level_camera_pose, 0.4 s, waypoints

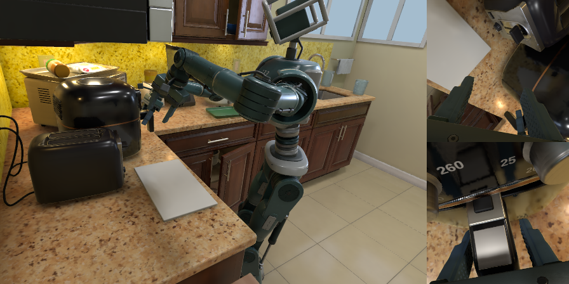R -299 432 1117, -46 83 -33, -59 0 81, 54. L -163 286 821, -45 87 19, -79 -49 38, 60. Base. Camera 549, 3 42 91, 100 -8 0
R425608529454583467441500581054 L459572455455587519421451538060 B500500500

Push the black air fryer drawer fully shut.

R423612527453582467442500582054
